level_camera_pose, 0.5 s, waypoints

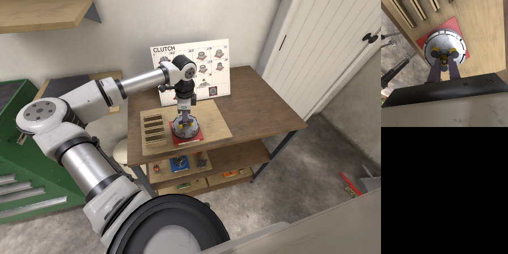R -24 476 451, -1 100 0, 2 0 100, 19. Camera 592, 0 77 64, 100 0 0
R494619363499600500502500600019

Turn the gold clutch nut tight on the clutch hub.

R494619363499600500549500587000
